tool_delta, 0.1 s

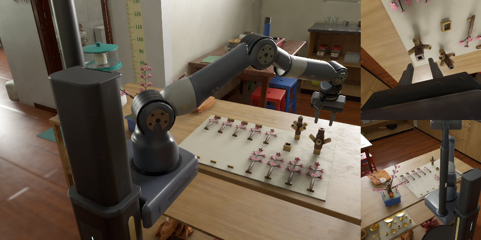R 559 529 1022, 13 96 23, -86 0 50, 42. Base. Camera 1449, -1 44 90, 100 3 0

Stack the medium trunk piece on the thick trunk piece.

R501500503500500500500 B500500500
